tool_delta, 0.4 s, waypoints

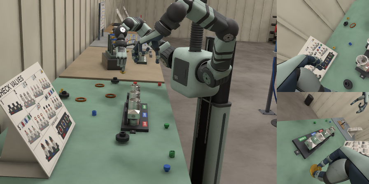R -60 382 1650, 0 100 2, 11 2 -99, 2, tips 12 28 105, 13 48 106, 5 37 56, -8 35 50. L 43 232 1178, 1 100 0, 98 -1 -18, 66, tips 13 0 105, 20 -79 106, 5 -78 106, -8 -34 55. Base. Camera 547, 2 29 96, 100 -5 0

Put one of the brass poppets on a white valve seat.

R537609481499500500498t502507498i501492498m500500500r500500499 L499500500500500500499t500500500i500500500m500500500r500500500 B500500500
